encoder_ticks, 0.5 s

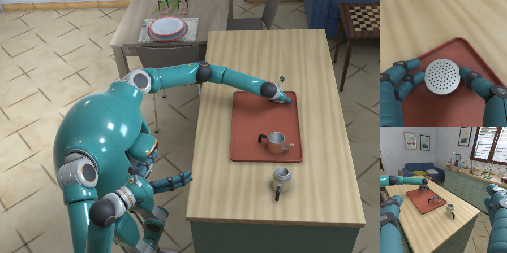R joints 39 56 36 125 -68 74 -100, 362 -231 454, 47 88 -7, 88 -46 14, 126, tips 0 -75 146, 12 74 147, -12 74 147. L joints 56 62 -45 63 -149 82 -8, 564 619 25, 16 68 -72, 94 -34 -11, 56, tips 0 33 146, 12 -44 147, -12 -37 147. Torso joints 477. Base. Camera 750 -956 1415, -28 65 -70, 95 31 -9
2492,2686,2461,3474,1275,2890,908,126,0,-75,146,12,74,147,-12,74,147,2685,2752,1538,2766,356,2983,1961,56,0,33,146,12,-44,147,-12,-37,147,477,0,0,2048

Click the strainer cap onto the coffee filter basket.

2492,2686,2462,3474,1276,2890,908,126,0,-75,146,12,74,147,-12,74,147,2695,2793,1548,2880,379,3041,1958,42,0,26,144,12,-44,147,-12,-19,145,477,0,0,2048
